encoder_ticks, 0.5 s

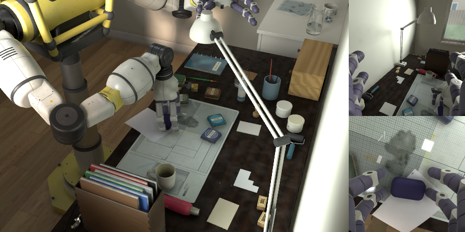R joints 68 10 -80 102 65 -97 144, 565 81 777, 9 6 -99, 56 -83 0, 100, tips 29 -63 234, 29 63 235, -29 61 235, -29 -68 235. L joints 12 54 11 126 102 -48 68, 663 350 1210, 61 -79 -7, -79 -61 3, 202, tips 29 117 235, 29 -117 234, -29 -117 234, -29 117 234. Torso joints 610. Camera 1443 -1003 1953, -48 60 -64, 79 61 -1
2820,2157,1138,3214,2784,947,3690,100,29,-63,234,29,63,235,-29,61,235,-29,-68,235,2184,2662,2174,3486,3208,1507,2821,202,29,117,235,29,-117,234,-29,-117,234,-29,117,234,610

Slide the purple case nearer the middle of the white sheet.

2811,2148,1153,3189,2826,902,3780,100,29,-63,234,29,63,235,-29,63,235,-29,-63,235,2185,2663,2174,3487,3208,1506,2822,202,29,117,235,29,-117,234,-29,-117,234,-29,117,234,609
